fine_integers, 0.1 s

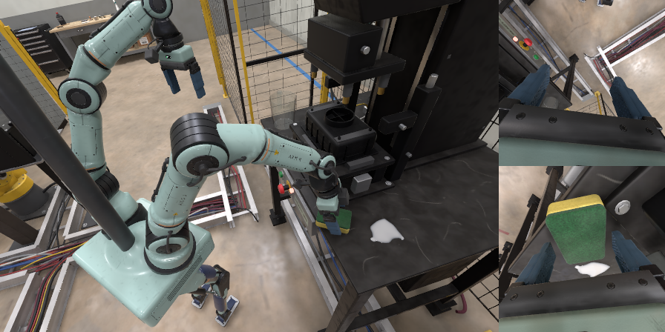R 266 -549 18, 9 -31 -95, 99 15 4, 88. L 292 -57 342, 0 0 -100, 0 100 0, 94. Camera -156 -587 628, 57 45 -69, 50 -85 -14
26572,-54867,1821,18679,21649,-2573,8800,29202,-5660,34186,14,-31410,19,9400

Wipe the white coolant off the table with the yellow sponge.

26580,-54838,1034,18672,21648,-2578,8800,29192,-5653,34189,13,-31408,21,9400
